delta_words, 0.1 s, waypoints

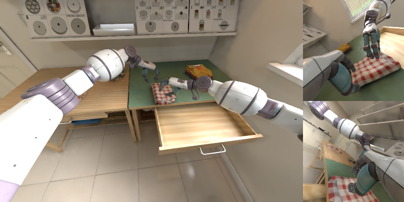R 92 468 548, -51 83 24, -74 -56 37, 36, tips 21 30 153, 30 86 155, 6 86 154. L 2 447 668, 16 99 4, -96 16 -22, 42, tips 21 -27 153, 30 -89 155, 6 -90 155. Base. Head -9 46. Camera 1322, 0 72 70, 100 0 0

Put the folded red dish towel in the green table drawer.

R left 19 up 1 near 4 tipnear 2 ccw 7 tipright 6t500500500i500500500m500500500 L right 3 down 5 away 2 tipaway 0 open 1t500500500i500501500m500501500 B501500500 E499500
